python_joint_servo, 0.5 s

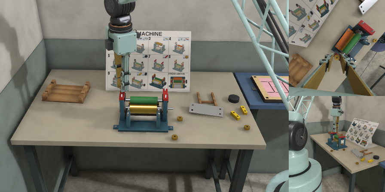R joints 46 37 98 0 45 105, 577 -574 978, 0 0 -100, -48 88 0, 33. Torso joints 98. Base. Camera 468 509 1627, 1 -84 -55, -100 -2 1
arm.servo_j([0.810, 0.648, 1.708, 0.003, 0.786, 1.826])
arm.gripper.move(0.033)
torso.move(0.098)
base.move(0.000, 0.000, 0.000)

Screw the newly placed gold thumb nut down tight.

arm.servo_j([0.808, 0.649, 1.705, -0.006, 0.792, 1.012])
